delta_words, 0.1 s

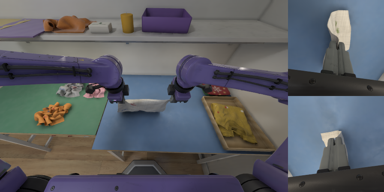R 143 371 286, 0 98 22, 2 22 -98, 2. L -108 371 282, -1 98 21, -1 -21 98, 3. Base. Head 0 50. Camera 555, 0 77 64, 100 0 0

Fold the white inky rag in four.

R left 1 down 28 near 30 tipnear 5 close 2 L down 29 near 30 tipnear 5 ccw 1 close 3 B500500500
